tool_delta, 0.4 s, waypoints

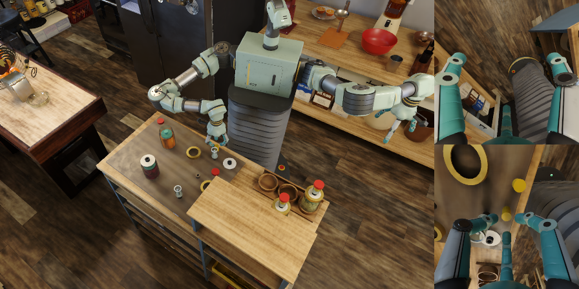R -18 1142 911, 0 100 0, 82 0 57, 34, tips 0 -25 146, 22 12 146, -21 13 146. L 732 940 818, 0 100 0, -58 0 -82, 142, tips 0 82 147, 71 -41 147, -71 -41 147. Base. Camera 1221, -1 79 62, 100 1 0

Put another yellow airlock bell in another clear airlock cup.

R500500532500500500501t500500500i500500500m500500500 L500500500500500500500 B500500500
